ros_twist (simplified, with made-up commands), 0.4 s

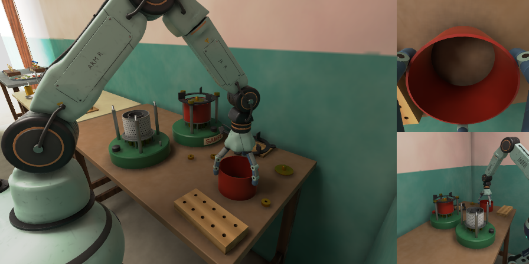R 355 -303 72, 0 0 -100, 54 -84 0, 131, tips 0 -73 147, 63 36 147, -64 37 147. Base. Camera -246 -485 506, 79 44 -43, 48 -88 -2

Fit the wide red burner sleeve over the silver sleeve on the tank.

twist: {linear: {x: 0.000, y: 0.001, z: 0.005}, angular: {x: 0.00, y: 0.00, z: 0.00}}
gripper: {position: 0.112}
thumb: {thumb_x: 0.000, thumb_y: 0.045, thumb_z: 0.007}
index: {index_x: -0.062, index_y: -0.036, index_z: 0.004}
middle: {middle_x: 0.060, middle_y: -0.033, middle_z: 0.007}
cmd_vel: {linear: {x: 0.000, y: 0.000}, angular: {z: 0.000}}
